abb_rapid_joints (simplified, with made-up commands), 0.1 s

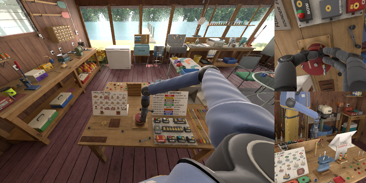R joints 82 51 -112 110 -65 -14 4, 635 -314 104, 0 0 -100, -80 60 0, 13, tips 0 -18 158, 15 17 160, -15 18 160. Torso joints 921. Base. Camera 137 -40 936, 72 -28 -63, -37 -93 0
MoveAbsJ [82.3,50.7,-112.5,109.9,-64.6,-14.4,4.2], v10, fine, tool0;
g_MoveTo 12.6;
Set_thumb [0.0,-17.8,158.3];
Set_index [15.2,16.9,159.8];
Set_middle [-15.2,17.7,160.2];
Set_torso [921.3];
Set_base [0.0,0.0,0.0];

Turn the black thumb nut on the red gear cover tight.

MoveAbsJ [81.2,51.0,-110.9,109.7,-65.4,-14.7,13.8], v80, fine, tool0;
g_MoveTo 15.9;
Set_thumb [0.0,-19.8,158.3];
Set_index [15.2,18.9,159.8];
Set_middle [-15.2,19.7,160.2];
